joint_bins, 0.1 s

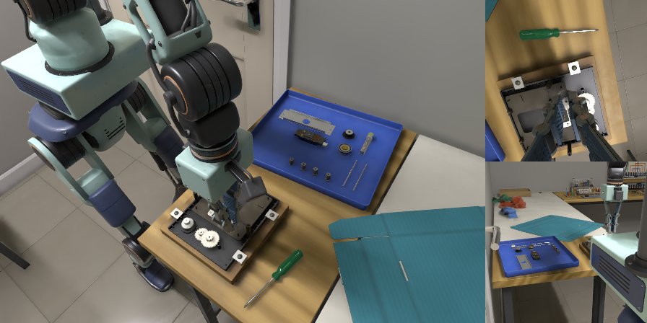R joints 11 36 -4 107 4 37 -14, 495 -117 98, 1 0 -100, -6 -100 0, 10. Torso joints 388. Base. Camera 701 -335 585, -39 52 -75, 84 54 -6

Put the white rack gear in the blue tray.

118 129 128 125 128 130 138 0 128 128 128 128
